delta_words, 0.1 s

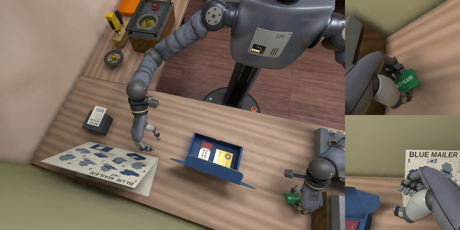R -147 667 167, 44 85 -30, -57 0 -82, 30, tips 15 24 124, 21 69 125, 4 70 125, -12 70 122, -28 72 109. L 435 892 -39, -1 100 0, 4 0 100, 36, tips 16 -23 124, 21 -73 126, 4 -74 125, -13 -73 122, -28 -71 109. Base. Camera 929, -10 91 39, 99 11 0

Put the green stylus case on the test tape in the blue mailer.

R right 0 open 1t500501500i500500500m500500500r500500500l501500500 L up 37 tipaway 0 close 15t500487497i500508498m500502499r500503499l500500500 B500500500
